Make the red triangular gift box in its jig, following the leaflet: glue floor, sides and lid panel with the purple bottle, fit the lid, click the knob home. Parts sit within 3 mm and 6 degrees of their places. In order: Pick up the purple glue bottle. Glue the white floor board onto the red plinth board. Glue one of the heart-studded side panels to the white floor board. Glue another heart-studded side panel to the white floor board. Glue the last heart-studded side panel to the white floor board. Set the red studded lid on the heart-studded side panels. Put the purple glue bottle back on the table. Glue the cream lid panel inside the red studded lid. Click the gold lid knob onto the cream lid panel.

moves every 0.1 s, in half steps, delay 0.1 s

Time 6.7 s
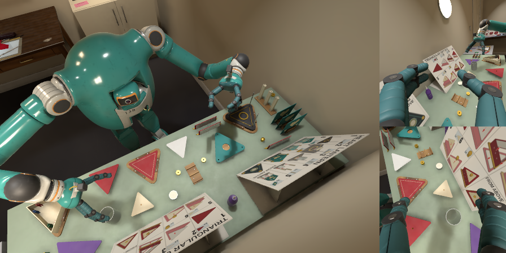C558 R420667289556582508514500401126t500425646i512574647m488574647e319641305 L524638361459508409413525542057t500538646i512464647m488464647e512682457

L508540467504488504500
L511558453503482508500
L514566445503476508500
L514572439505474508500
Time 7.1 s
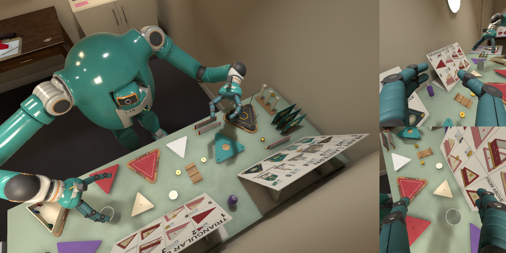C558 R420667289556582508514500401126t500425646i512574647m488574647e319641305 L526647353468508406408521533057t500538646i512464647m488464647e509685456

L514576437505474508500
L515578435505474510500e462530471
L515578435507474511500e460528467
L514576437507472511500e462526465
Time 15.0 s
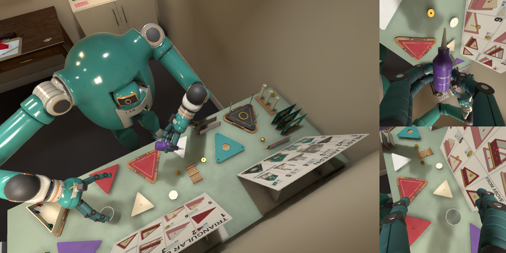C558 R420668289556582508514500401126t500425646i512574647m488574647e319641305 L470667336445570455525463411031t500523645i512476647m488476647e504676417

L454592525519488543500
L454594525517488541500
L460586523515490537500
L467574520514492531500
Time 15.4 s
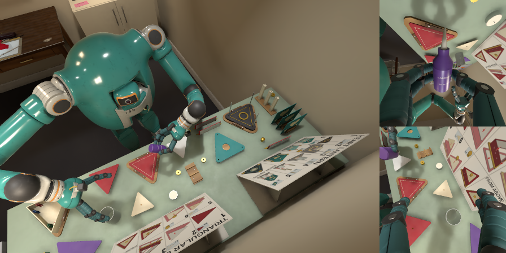C558 R420667289557582508514500401126t500425646i512574647m488574647e319641305 L459685342428556458542487410031t500523645i512476647m488476647e494692429

L479550513509494519500
L490522505503498508500
L498504500502500502500
hold
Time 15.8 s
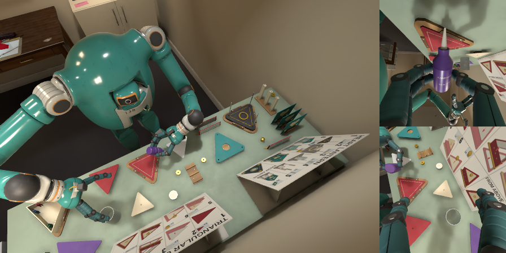C558 R420667289557582508514500401126t500425646i512574647m488574647e319641305 L454695345422547458547500412031t500523645i512476647m488476647e487699436

hold
L482502493e484506493
L461506483
L444508474
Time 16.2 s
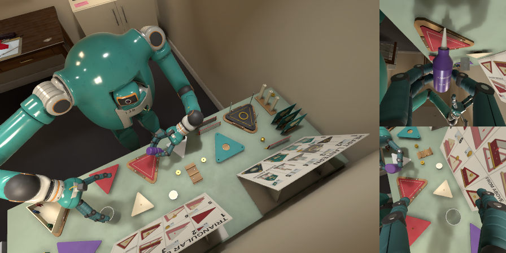C558 R421667289556582508514500401126t500425646i512574647m488574647e319641305 L453696345422547459547500412031t500523645i512476647m488476647e486699435

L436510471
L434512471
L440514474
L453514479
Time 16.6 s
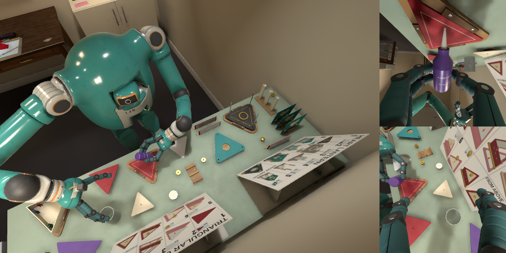C558 R420667289556582508514500401126t500425646i512574647m488574647e319641305 L440698339422547459547500412031t500523645i512476647m488476647e479700431

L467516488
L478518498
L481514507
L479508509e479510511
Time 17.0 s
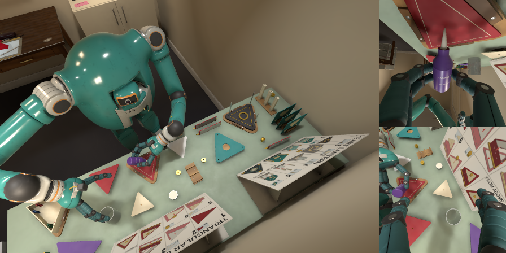C558 R420667289556582508514500401126t500425646i512574647m488574647e319641305 L432701336422547459547500412029t500522645i512476647m488477646e475701429

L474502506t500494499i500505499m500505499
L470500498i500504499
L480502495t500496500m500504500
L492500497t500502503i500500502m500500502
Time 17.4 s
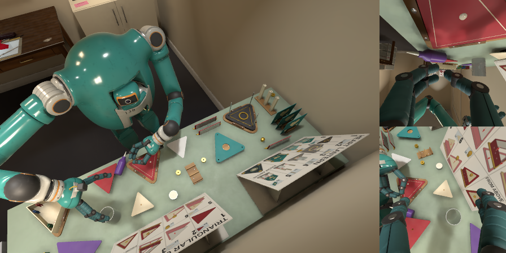C558 R420667289556582508514500401126t500425646i512574647m488574647e319641305 L426702337422547459547500412007t500510642i512486644m488486644e471702430

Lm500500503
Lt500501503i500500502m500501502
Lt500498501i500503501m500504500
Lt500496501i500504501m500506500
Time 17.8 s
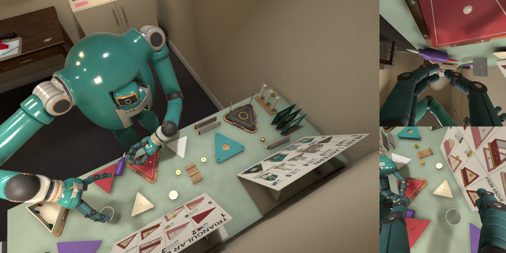C558 R420667289556582508514500401126t500425646i512574647m488574647e319641305 L425702336422547459547500412009t500511645i512486646m488487647e471702430

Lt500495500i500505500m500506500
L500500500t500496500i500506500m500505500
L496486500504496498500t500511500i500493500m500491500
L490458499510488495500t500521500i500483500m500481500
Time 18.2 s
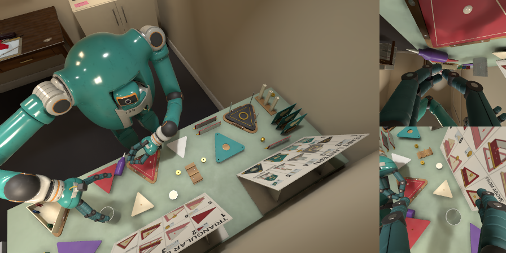C558 R420667289556582508514500401126t500425646i512574647m488574647e319641305 L425702336422547459547500412000t500506645i512491647m488493647e471702430

L482434499519482489500t500525500i500478500m500476500
L476426498527474486500
L472432498531468484500e487470433
L470448498533464484500e483464429
